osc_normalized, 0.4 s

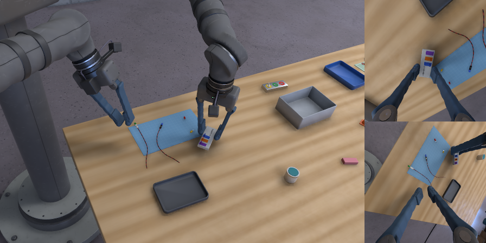R 476 -18 95, 42 15 -89, 87 20 45, 14. L 657 135 36, 0 0 -100, -99 -17 0, 31. Camera 877 -471 683, -33 64 -70, 84 53 9

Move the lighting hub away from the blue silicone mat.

[0.000, 0.000, 0.000, 0.000, 0.000, 0.000, 0.77, 0.084, 0.004, -0.028, -0.001, 0.007, -0.392, 0.65]
